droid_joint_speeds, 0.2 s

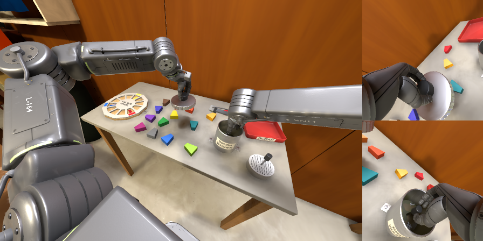R joints 120 6 -117 99 -102 64 -83, 520 56 108, 0 0 -100, 100 0 0, 23, tips 13 21 104, 18 56 105, 3 57 105, -10 57 102, -23 60 92. L joints 139 62 -126 114 84 -64 51, 518 277 192, 0 1 -100, -100 -1 0, 33, tips 12 -17 104, 18 -62 105, 3 -63 106, -10 -55 102, -23 -57 92. Torso joints 609. Base. Camera 124 46 466, 62 39 -68, 53 -85 0

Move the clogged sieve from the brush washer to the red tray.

[-0.05, -0.01, -0.04, 0.02, -0.10, -0.04, 0.06, 0.80, 0.000, 0.005, 0.000, 0.000, -0.016, 0.000, 0.000, -0.016, 0.000, 0.000, -0.018, 0.000, 0.000, -0.015, 0.000, 0.00, 0.00, 0.00, 0.00, 0.00, 0.00, 0.00, 0.78, 0.000, 0.000, 0.000, 0.000, 0.000, 0.000, 0.000, 0.000, 0.000, 0.000, 0.000, 0.000, 0.000, 0.000, 0.000, 0.000, 0.000, 0.000, 0.00]
